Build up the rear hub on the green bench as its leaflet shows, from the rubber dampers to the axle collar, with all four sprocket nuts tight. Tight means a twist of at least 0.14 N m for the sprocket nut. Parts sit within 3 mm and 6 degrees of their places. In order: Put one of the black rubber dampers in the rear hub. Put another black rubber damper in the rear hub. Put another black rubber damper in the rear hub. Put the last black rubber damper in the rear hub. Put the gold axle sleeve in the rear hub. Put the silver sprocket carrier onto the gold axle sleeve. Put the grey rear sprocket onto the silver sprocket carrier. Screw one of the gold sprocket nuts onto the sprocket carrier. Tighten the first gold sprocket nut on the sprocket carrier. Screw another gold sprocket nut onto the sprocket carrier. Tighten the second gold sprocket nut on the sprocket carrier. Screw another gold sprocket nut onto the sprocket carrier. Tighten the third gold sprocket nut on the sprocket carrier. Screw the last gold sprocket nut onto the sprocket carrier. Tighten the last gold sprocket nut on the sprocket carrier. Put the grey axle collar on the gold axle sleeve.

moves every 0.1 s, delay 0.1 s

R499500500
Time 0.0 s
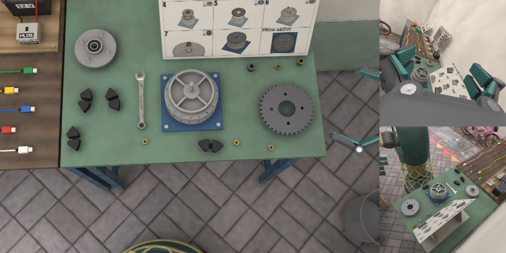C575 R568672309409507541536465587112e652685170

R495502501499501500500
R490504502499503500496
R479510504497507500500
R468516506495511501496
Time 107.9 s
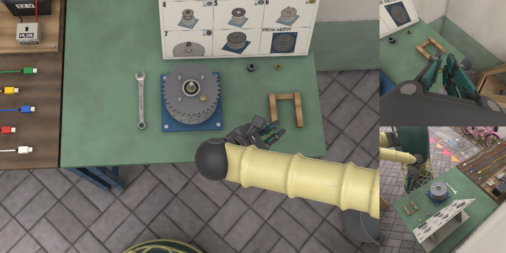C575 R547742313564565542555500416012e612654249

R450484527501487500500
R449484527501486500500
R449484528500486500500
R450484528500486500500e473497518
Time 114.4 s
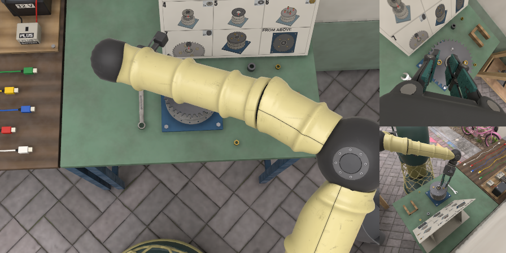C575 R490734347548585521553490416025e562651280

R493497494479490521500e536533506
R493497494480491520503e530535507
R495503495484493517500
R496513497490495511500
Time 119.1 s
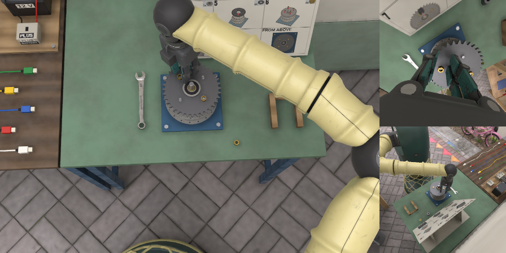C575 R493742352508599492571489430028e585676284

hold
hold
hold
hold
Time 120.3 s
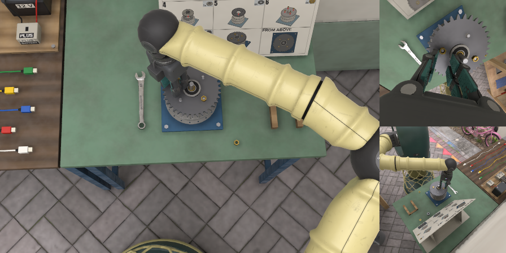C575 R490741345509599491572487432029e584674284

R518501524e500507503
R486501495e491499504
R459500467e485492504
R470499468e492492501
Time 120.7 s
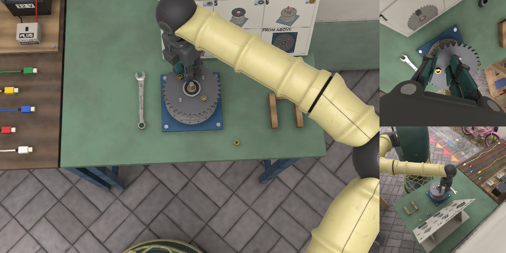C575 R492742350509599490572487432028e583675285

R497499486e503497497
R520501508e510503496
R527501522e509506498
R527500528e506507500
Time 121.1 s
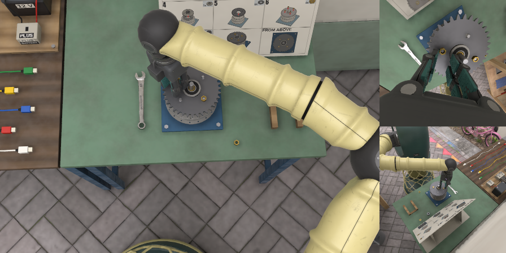C575 R491742347510599491572487432028e585675284

R517499523e500505502
R488500496e492499504
R460501468e486492504
R469500468e491492501
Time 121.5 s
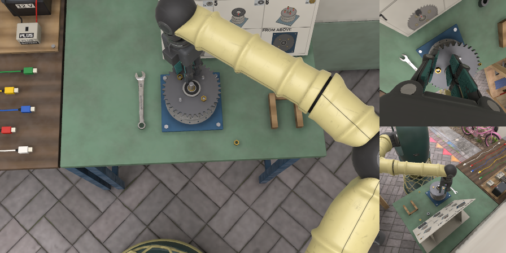C575 R495742352509599490572487431028e585676284

R496499485e503496497
R520500508e510502496
R528500523e510506497
R527500528e506507500
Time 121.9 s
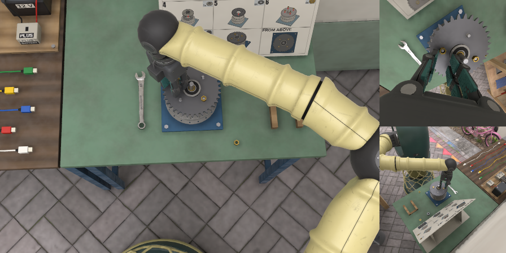C575 R490742345509599491572487432029e584674284

R520500525e500506503
R500500509
R481501492
R487499486
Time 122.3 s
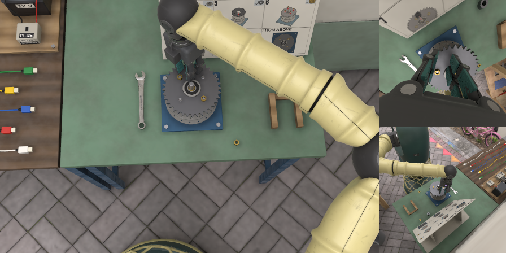C575 R495742353509599490572487431028e584676285

R505499490
R518500503
R518500514
R509501514
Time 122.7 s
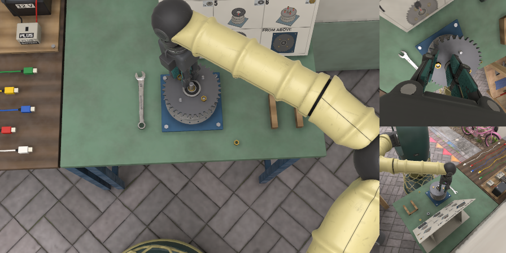C575 R496742352509599491572487431029e586676284

R497500507
R485500495
R483500486
R494500485e503499498
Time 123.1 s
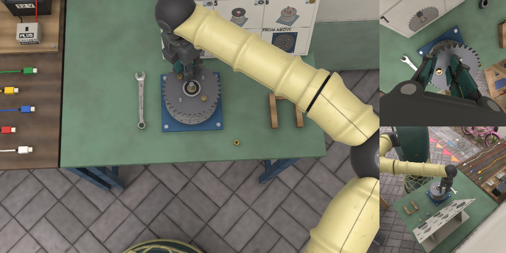C575 R494742353510599490572486431028e584675284

R506499492e508501496
R515500505500500500500e508503497
R517500515e505504499
R509499514
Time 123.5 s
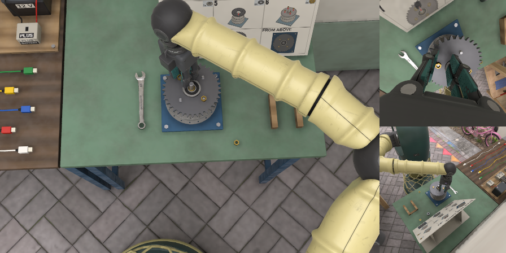C575 R496742351510599491572487431029e586676283

R497500507
R485501495
R484500486
R495499485
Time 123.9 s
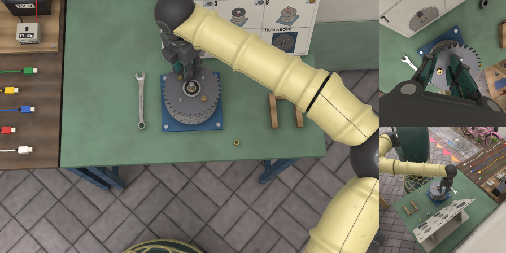C575 R495742354510599491571486431028e584676285

R506499492
R514500505
R517500515
R509500514
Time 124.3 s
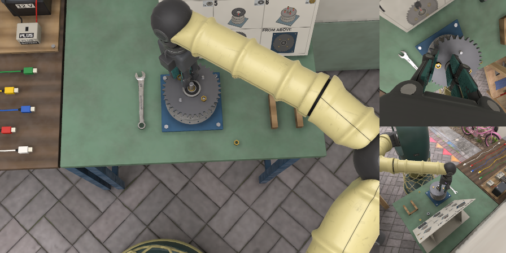C575 R497742352510599491572487431028e586676283

R496500507500499500500
R484499495501494501500e496504504
R481498485502488503500e503504500
R488500486503485505500
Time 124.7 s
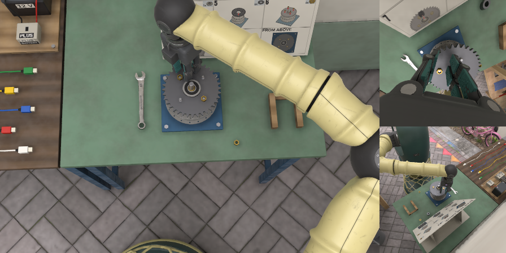C575 R494742353509599492576488436028e585677284

R496500493503487505500
R499500498502492503500
R499500499
hold
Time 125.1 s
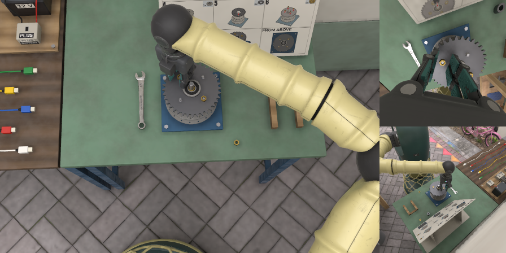C575 R492742350504600497586495449028e589678283

hold
hold
hold
hold
R488500490497512496500
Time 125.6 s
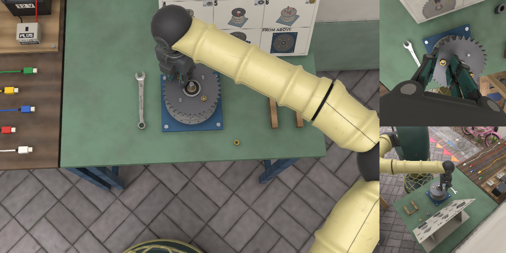C575 R492742350504600497586495449028e589678283

R479501481495523493500
R486500482497517494500
R504500491
R521499508
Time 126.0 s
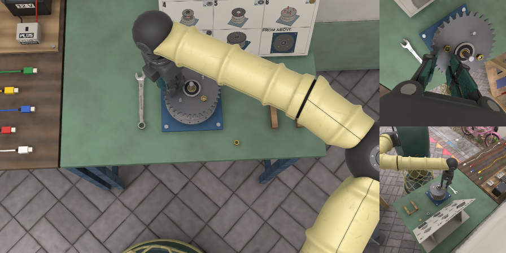C575 R488742343510599491571487431028e583673284

R527500522e511508498
R527500528e507509501
R520500525e502507502
R499500509
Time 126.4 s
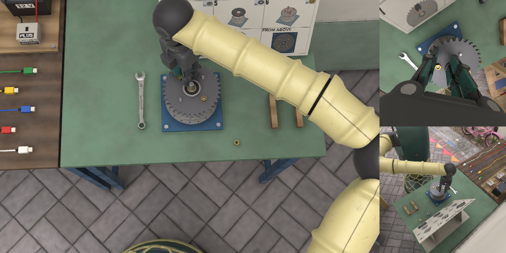C575 R498742354509599491571487431028e586677284

R481501492500500499500
R487500486
R505499489
R518499503
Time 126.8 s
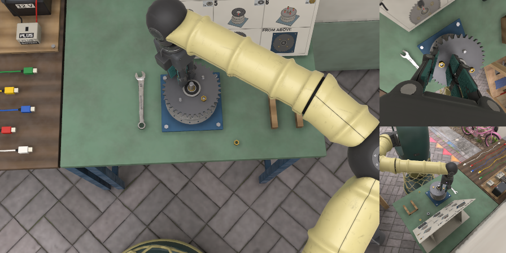C575 R494742350510599491571486431028e584676285

R518500514
R509501513
R497500507500499500500
R484499495501493501500
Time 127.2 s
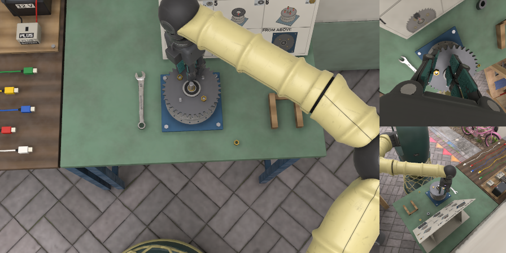C575 R498742355509599491572487431028e585676284

R481499485502488503500
R488499486503486504500
R496499493503487505500e513508496
R498500497502491504500
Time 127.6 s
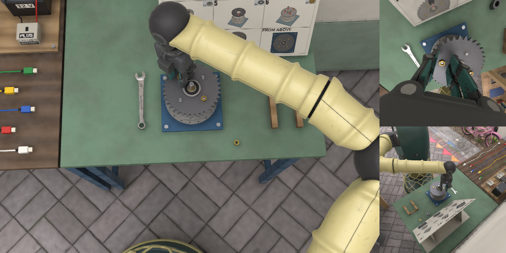C575 R492741350505600496584494446028e588678283

hold
hold
hold
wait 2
R500500500
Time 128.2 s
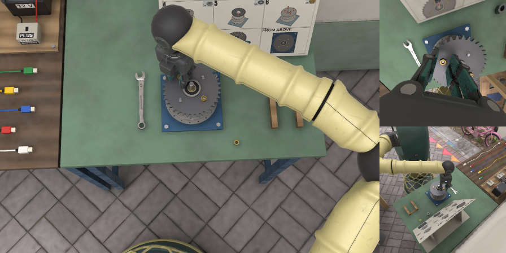C575 R492742350504600497586495449028e589678283

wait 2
R499502500500492500490
R499503501500486500472
R499502501499490500500
hold
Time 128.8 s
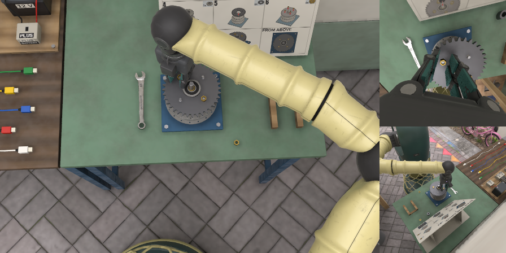C575 R492742350504600497591495458016e589679283

R500501500500499500500
R500501500
hold
hold
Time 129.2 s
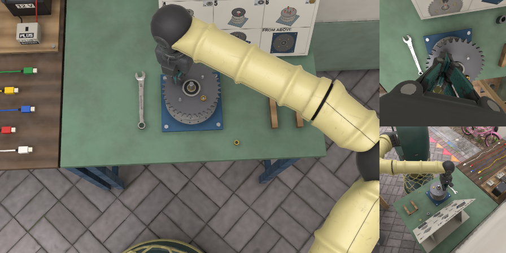C575 R492742350504600497592495462000e589680284

R500500500
hold
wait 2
R499500500500500500519
hold
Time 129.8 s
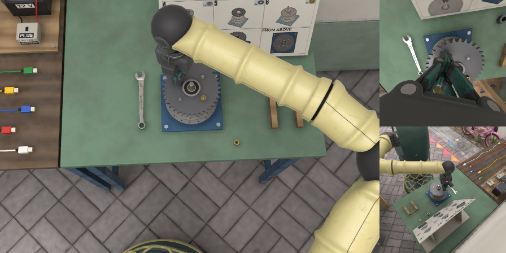C575 R492742350504600497592495462000e589679284

hold
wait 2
R500500500
hold
hold
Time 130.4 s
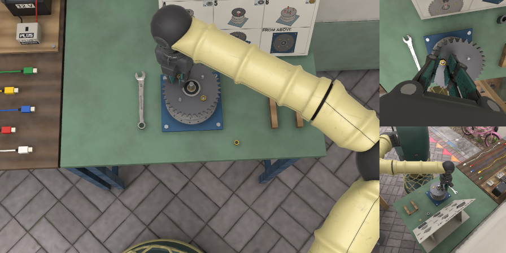C575 R492742350504600497592495462019e589680284

hold
R500501500
R500503500500500500481
hold
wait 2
